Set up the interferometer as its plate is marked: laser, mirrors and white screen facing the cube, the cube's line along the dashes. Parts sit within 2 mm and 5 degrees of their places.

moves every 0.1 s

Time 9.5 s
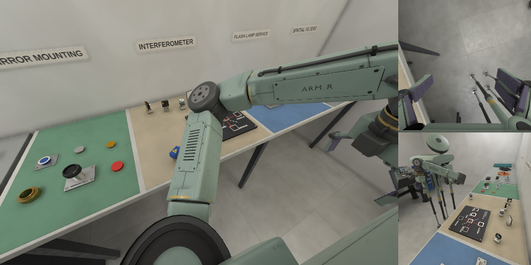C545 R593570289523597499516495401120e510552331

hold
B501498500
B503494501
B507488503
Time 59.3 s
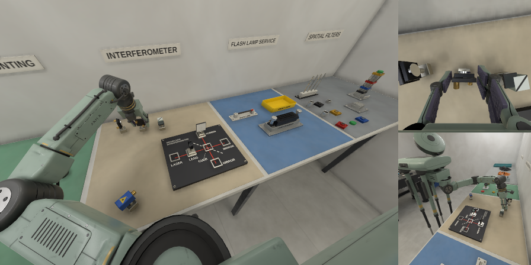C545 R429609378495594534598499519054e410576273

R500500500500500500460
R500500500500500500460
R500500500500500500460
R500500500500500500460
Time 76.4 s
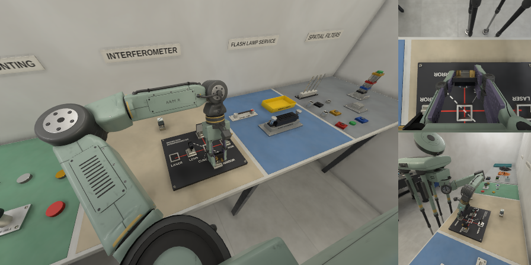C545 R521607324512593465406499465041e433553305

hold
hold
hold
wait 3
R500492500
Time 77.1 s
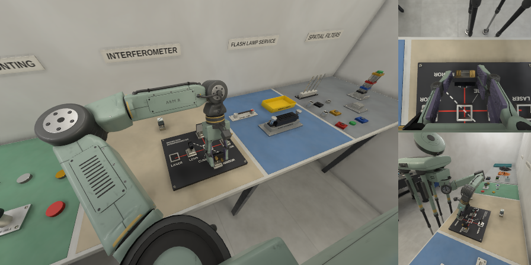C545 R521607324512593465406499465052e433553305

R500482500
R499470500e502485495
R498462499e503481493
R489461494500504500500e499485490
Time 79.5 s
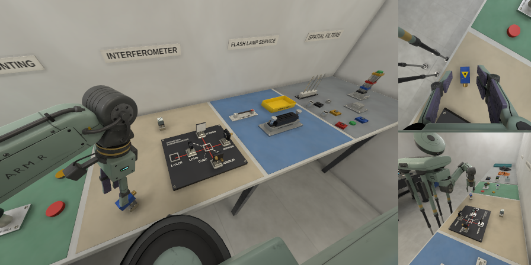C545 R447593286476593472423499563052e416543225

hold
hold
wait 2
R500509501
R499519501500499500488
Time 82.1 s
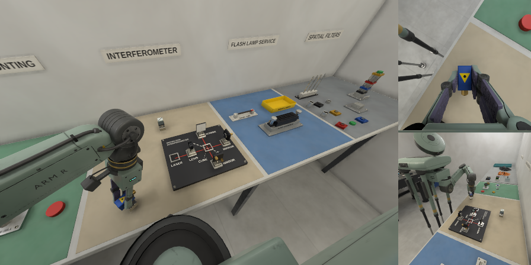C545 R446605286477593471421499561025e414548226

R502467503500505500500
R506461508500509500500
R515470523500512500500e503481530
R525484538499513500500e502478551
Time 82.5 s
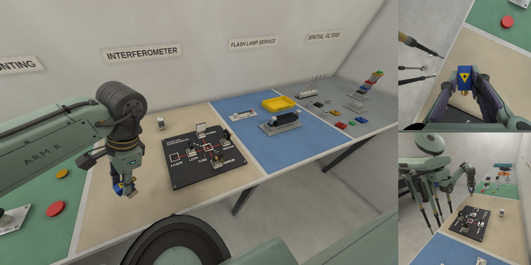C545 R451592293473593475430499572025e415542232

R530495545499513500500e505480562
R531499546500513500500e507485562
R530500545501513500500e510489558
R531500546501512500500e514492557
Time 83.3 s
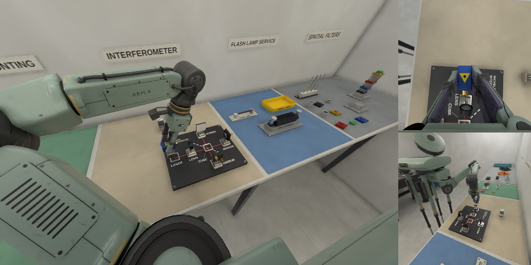C545 R475594330465592486461499592025e426533280

R508521513501506499500e502509515
R502518504501503499500
R500510500
R500503500
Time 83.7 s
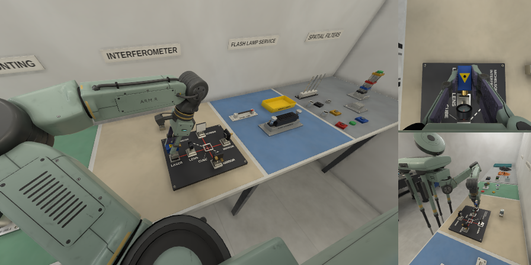C545 R477600332465593488465499594025e426536285

hold
hold
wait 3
R499504500
R498509499
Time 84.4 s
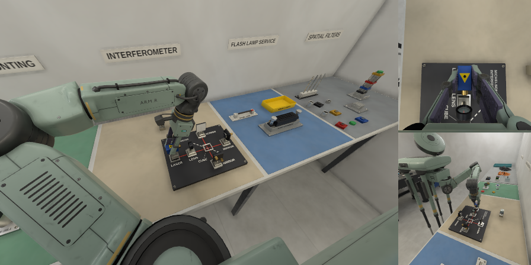C545 R476601332465593488465499594025e426537285

R498510499
R499508500
hold
R500502500
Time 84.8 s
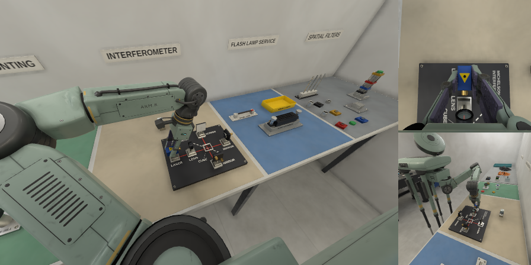C545 R476605332465593488465499594025e425539285

hold
hold
hold
R499501500500500500512
hold
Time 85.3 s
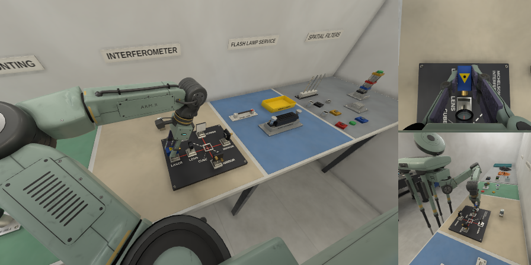C545 R476605332465593488465499594027e425539285

R500501500
hold
hold
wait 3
R500492500
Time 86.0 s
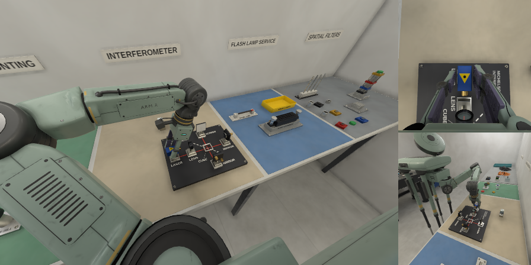C545 R476605332465593488465499594038e425539285

R500482500
R500470501e505486493
R498462503500500500514e507483493
R494466515499500501500e507488500
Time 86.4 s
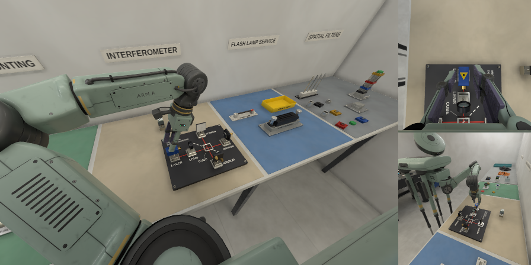C545 R476593332465593488465499594038e427534283

R488477529499500502500e510494511
R484491540499500503500e510501519
R481502545499500503500e510506523
R480508547499500503500e511509525
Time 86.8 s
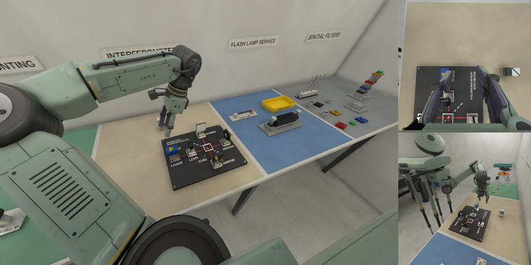C545 R470587348462592486465500594051e431534290

R480509549500500503500e512511526
R480509548500500503500e514512527
R481508546500501503500e515512526
R481508544500501503500e516511526
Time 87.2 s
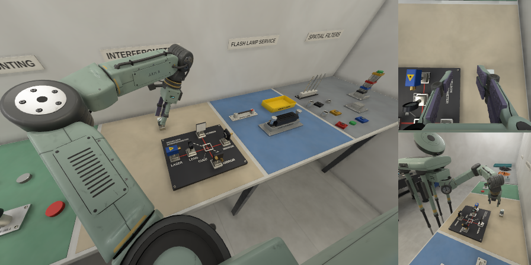C545 R462590365460590485464500593052e437538301

R483508540500500503500e516510523
R488506529
R492504520501501502500
R496502510
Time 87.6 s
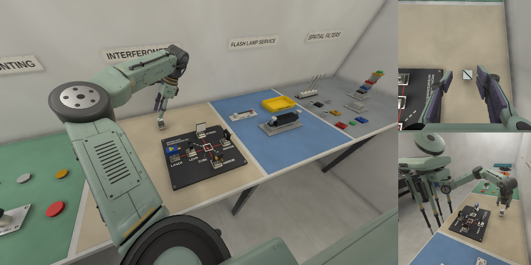C545 R456593381457589484464500593051e443543310

hold
hold
hold
hold
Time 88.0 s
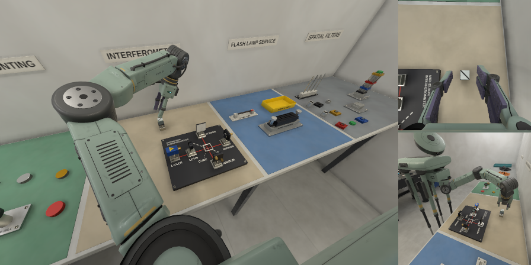C545 R455593382456589485465499594051e443543310

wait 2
R500508501
R500516501500500500488
R500522501
R499524501
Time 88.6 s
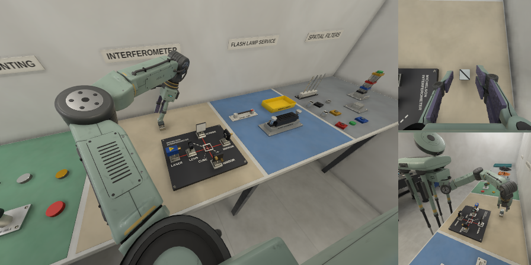C545 R456597382456589485465499594048e442546311

R499520501
R500514500e499504501
hold
R500501500500501500500
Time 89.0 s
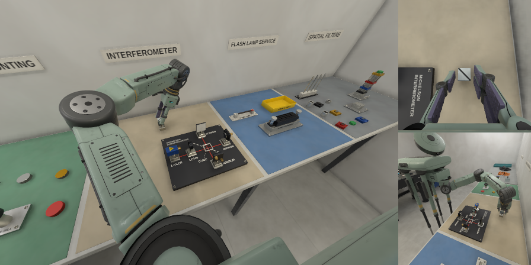C545 R455605382456589485465499594039e441548311

R500500500
hold
hold
R500500500500500500460
hold
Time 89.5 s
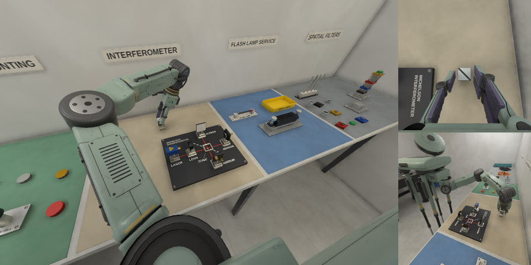C545 R455605382456589485466499594039e441548311

hold
hold
hold
hold
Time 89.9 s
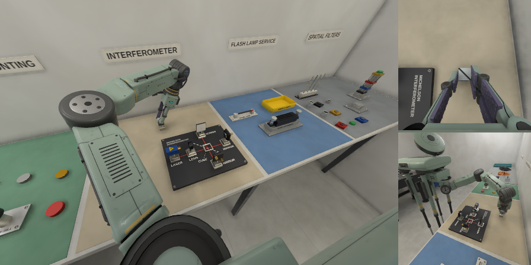C545 R455605382456589485466499594025e441548311

hold
hold
hold
hold
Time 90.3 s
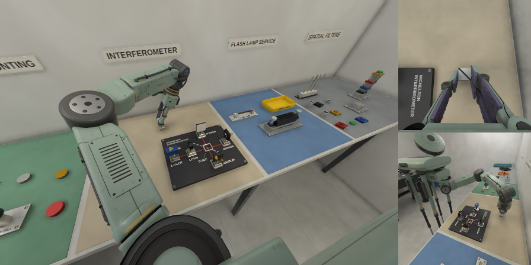C545 R455605382456589485466499594025e441548311

R500490500
R500479500500501500500
R500467500500507500500
R500459500500513500500e502478489
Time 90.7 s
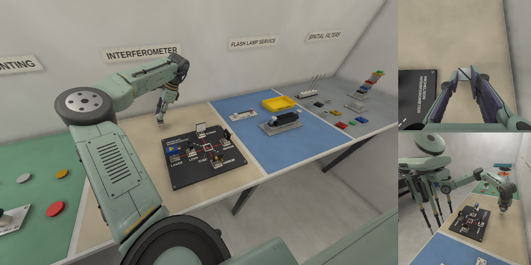C545 R455597383456589487470499595025e442545310

R501454500500517500500e502474486
R503455499500519500500e501476485
R510462494500520500500
R518473488500519500500
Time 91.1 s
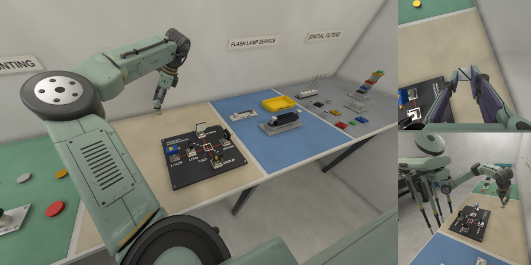C545 R457579381454589500497499600025e442535303

R528484482500519501500
R536493476500519500500
R539498473499518500500e490504494
R541499472499519500500e492507498
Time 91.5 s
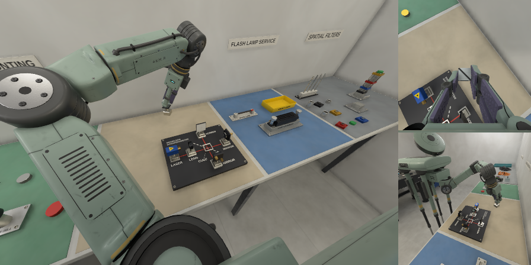C545 R471574372455588513526498597025e438532298

R541500472499519499500e496503498
R541501473499519499500e499500498
R542500472499519500500e501499500
R542500472500519500500e503499502
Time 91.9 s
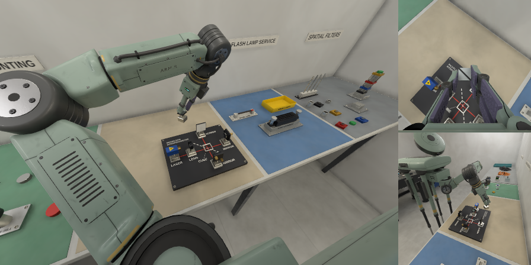C545 R489574360461588526553499585025e437532297

R542500473500519499500e504499504
R542501473499519499500e506499507
R538505475499519499500e506501508
R533511478499519500500
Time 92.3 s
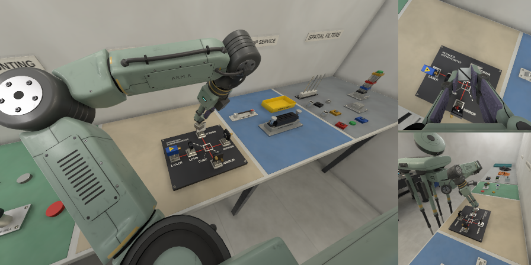C545 R506575348470588536575499566025e439532299

R523523485499519500500
R515533492499519499500
R507539496500518499500e486526504
R503538499500515499500e486524501
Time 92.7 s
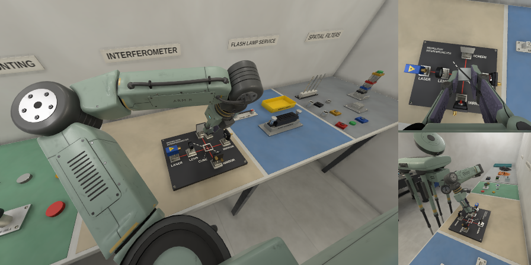C545 R514588344481588542590499543025e437540302

R500530500500509500500
R500520500499504500500
R500510499
hold
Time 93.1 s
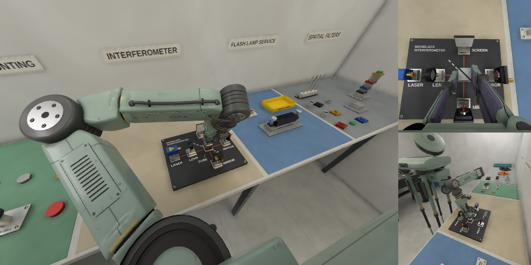C545 R514598344485589543594499535025e434546303

hold
hold
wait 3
R500504500
R500509500
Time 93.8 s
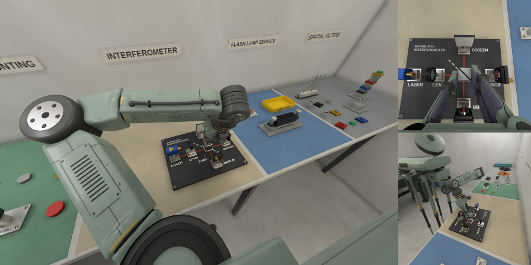C545 R514599344485589543594499535025e434546303

R500511500
R500508500
R501505500
hold
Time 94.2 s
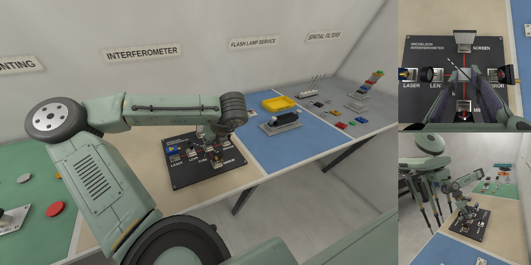C545 R514602344484589543594499535025e434548304

hold
R500500500
hold
hold
R501500500500501500512
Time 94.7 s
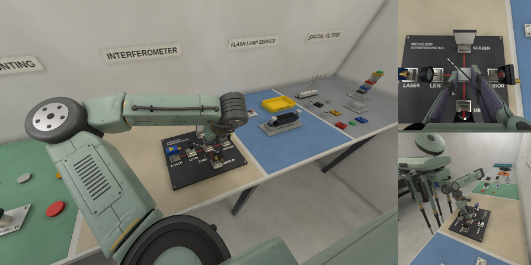C545 R513602344484589543594499535025e434548304

hold
hold
hold
R499500500
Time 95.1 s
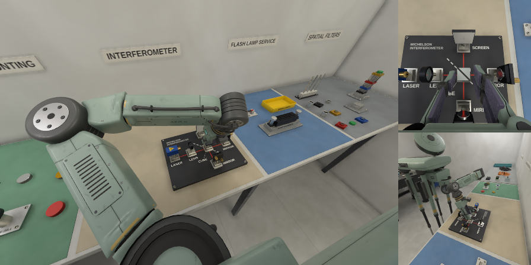C545 R514602344485589543594499534037e434548304

hold
hold
hold
R500493500
R500485500
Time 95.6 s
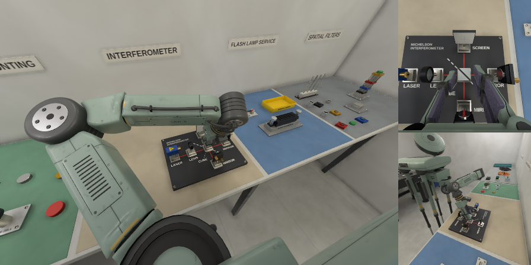C545 R514601344485589543594499535037e433548303

R500476500
R500468499500500500540e502486493
R502462495500499500540e504482493
R504459491500499500540e505481494
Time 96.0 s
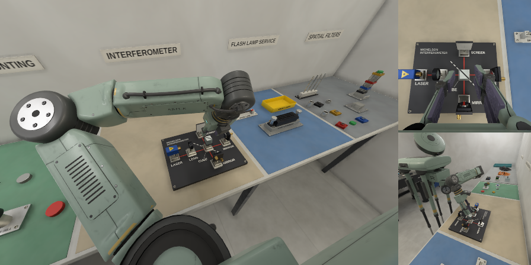C545 R514588343485589543594499535043e434542301

R505463489500500500537e506483495
R504469488e505485495
R503478491
R502485494
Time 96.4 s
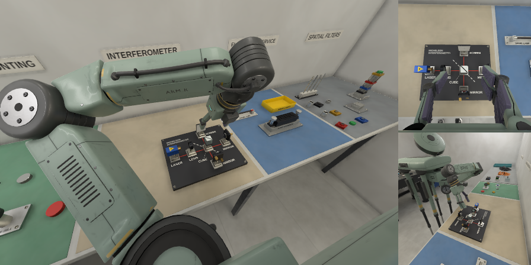C545 R516574338485589544594499535077e437536299

R502493497
hold
R500500500
hold
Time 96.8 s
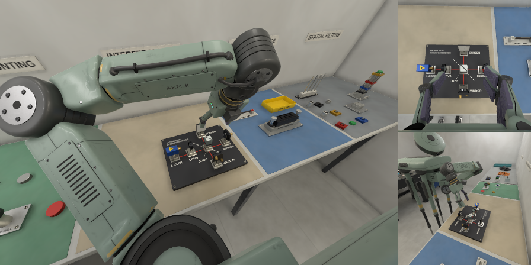C545 R516573337485589543594499535080e437535299

hold
hold
hold
hold
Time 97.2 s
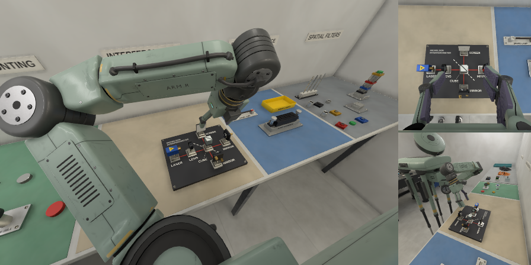C545 R516573337485589543594499535080e437535299

hold
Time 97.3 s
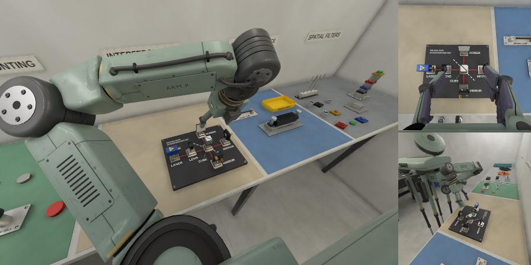C545 R516573337485589543594499535080e437535299

hold
hold
hold
hold
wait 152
done
